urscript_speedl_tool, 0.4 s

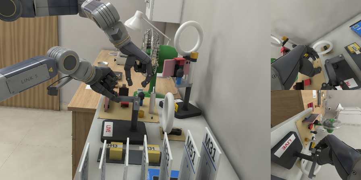R -37 321 769, 76 64 4, -6 0 100, 7, tips 15 32 125, 16 61 126, 7 45 62, -10 42 56, -22 41 51. L 31 272 797, 1 100 0, -99 1 -15, 30, tips 15 -24 125, 24 -69 126, 7 -69 125, -10 -40 66, -21 -39 59. Camera 453, 3 35 94, 100 -9 0

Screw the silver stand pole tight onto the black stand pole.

speedl(in_tool([0.000, -0.001, 0.000, 0.00, 0.00, 0.00]), a=5) # right
rq_move(255) # right
set_thumb([0.000, 0.000, 0.000]) # right
set_index([0.000, 0.000, 0.000]) # right
set_middle([0.000, 0.000, 0.000]) # right
set_ring([0.000, 0.000, 0.000]) # right
set_little([0.000, 0.000, 0.000]) # right
speedl(in_tool([0.000, -0.001, 0.000, 0.00, 0.00, -0.01]), a=5) # left
rq_move(175) # left
set_thumb([0.000, 0.000, 0.000]) # left
set_index([0.000, 0.000, 0.000]) # left
set_middle([0.000, 0.000, 0.000]) # left
set_ring([0.000, 0.000, 0.000]) # left
set_little([0.000, 0.000, 0.000]) # left
